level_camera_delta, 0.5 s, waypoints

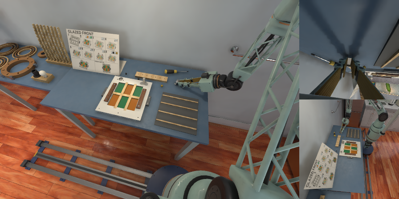R 245 694 631, -67 57 47, -58 0 -82, 16. Base. Camera 1581, 0 82 57, 100 0 0

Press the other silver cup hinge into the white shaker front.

R500489500500499500493 B500500500
